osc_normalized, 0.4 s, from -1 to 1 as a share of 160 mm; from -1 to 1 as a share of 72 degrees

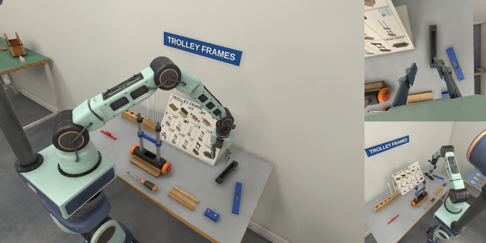R 554 -349 149, 16 -2 -99, 10 -99 4, 56. Base. Camera -261 -598 974, 69 41 -60, 55 -83 6

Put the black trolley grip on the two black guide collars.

[0.093, -0.088, -0.113, 0.008, -0.011, -0.062, 0.19, 0.000, 0.000, 0.000]
